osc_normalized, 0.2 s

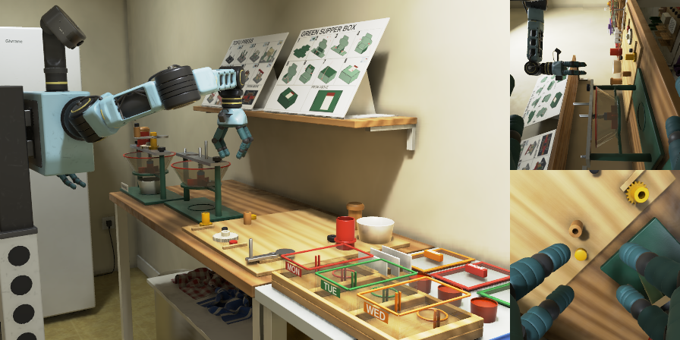R 466 -298 232, 0 1 -100, -60 80 0, 34, tips 18 -25 131, 19 25 132, -19 25 131, -19 -25 131. L 164 235 155, 21 -98 3, 3 -3 -100, 112, tips 19 66 131, 19 -66 131, -19 -66 131, -19 66 131. Base. Camera -420 -1678 448, 57 81 -16, 82 -57 -1

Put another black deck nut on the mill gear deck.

[-0.013, -0.099, 0.000, 0.000, 0.000, 0.000, 0.38, 0.000, 0.000, 0.000, 0.000, 0.000, 0.000, 0.000, 0.000, 0.000, 0.000, 0.000, 0.000, 0.000, 0.000, 0.000, 0.000, 0.000, 0.000, -1.00, 0.000, 0.000, 0.000, 0.000, 0.000, 0.000, 0.000, 0.000, 0.000, 0.000, 0.000, 0.000, 0.000, 0.000, 0.000]
